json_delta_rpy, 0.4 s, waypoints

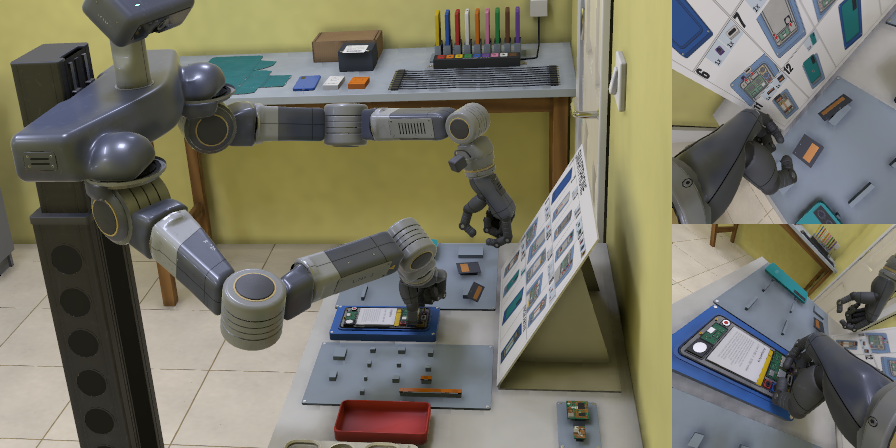R 508 -35 15, 0 4 -100, 4 100 4, 5, tips 18 32 107, 18 61 108, 7 43 70, -9 41 62, -21 40 56. L 613 196 59, -38 6 -92, -89 24 39, 11, tips 18 -28 107, 18 -65 108, 6 -44 74, -10 -40 66, -21 -39 60. Base. Camera 700 -1602 895, -19 90 -40, 98 17 -8

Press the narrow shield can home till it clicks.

{"right": {"position": {"x": 0.1, "y": -0.1, "z": 3.4}, "grip": 0.00, "thumb": {"thumb_x": 0.0, "thumb_y": 4.8, "thumb_z": 0.0}, "index": {"index_x": 0.0, "index_y": -5.6, "index_z": 0.0}, "middle": {"middle_x": 0.0, "middle_y": 0.0, "middle_z": 3.4}, "ring": {"ring_x": -1.0, "ring_y": -1.2, "ring_z": 4.7}, "little": {"little_x": -0.1, "little_y": -1.0, "little_z": 3.5}}, "left": {"position": {"x": 0.0, "y": 0.2, "z": 0.0}, "thumb": {"thumb_x": -0.4, "thumb_y": 0.3, "thumb_z": 0.2}, "index": {"index_x": 0.0, "index_y": -0.1, "index_z": 0.1}, "middle": {"middle_x": 0.0, "middle_y": -0.3, "middle_z": 0.6}, "ring": {"ring_x": -0.1, "ring_y": 0.0, "ring_z": -0.8}, "little": {"little_x": 0.4, "little_y": 0.0, "little_z": 0.4}}}
